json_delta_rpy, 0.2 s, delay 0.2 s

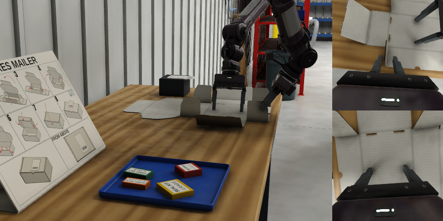R 469 8 18, 0 38 -93, 100 1 0, 90. L 335 120 57, 56 1 -83, 2 -100 0, 30. Base. Camera 258 1650 400, 25 -94 -23, -96 -26 0

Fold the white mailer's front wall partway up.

{"right": {"position": {"x": 0.4, "y": 0.0, "z": -0.2}}, "left": {"position": {"x": 0.3, "y": 0.0, "z": -0.1}}}
